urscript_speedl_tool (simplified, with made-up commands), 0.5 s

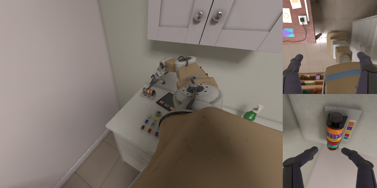R 76 505 757, -37 85 37, -40 21 -89, 55, tips 0 -36 146, 0 36 146. L -335 155 -92, 0 100 0, 49 0 87, 126, tips 0 75 146, 0 -74 147. Base. Head -61 38. Camera 611, 0 62 78, 100 0 0

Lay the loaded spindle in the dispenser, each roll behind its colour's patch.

right: speedl(in_tool([-0.034, 0.105, -0.045, 0.00, 0.00, 0.00]), a=5)
right: rq_move(142)
right: set_thumb([0.000, 0.000, 0.000])
right: set_index([0.000, 0.000, 0.000])
left: speedl(in_tool([-0.001, 0.000, 0.000, 0.00, 0.00, 0.00]), a=5)
left: rq_move(0)
left: set_thumb([0.000, 0.000, 0.000])
left: set_index([0.000, 0.000, 0.000])
set_base([0.000, 0.000, 0.000])
set_head([0.00, 0.00])
